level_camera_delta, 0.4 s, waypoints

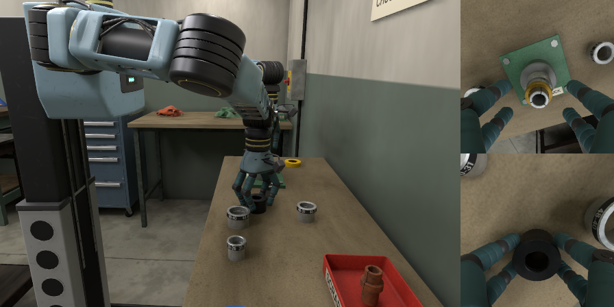R 66 324 705, 0 100 -1, -84 0 -54, 36, tips 19 -27 131, 19 25 131, -19 27 132, -19 -28 132. L 111 237 908, 0 100 0, -41 0 -91, 60, tips 18 40 131, 19 -36 131, -19 -37 131, -19 39 131. Base. Camera 351, 0 27 96, 100 0 0

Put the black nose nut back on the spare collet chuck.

R500493500501498499481t500518494i500476491m500473490r500528490 L546485563500471500502t500500501i500497500m500498500r500500499 B500500500
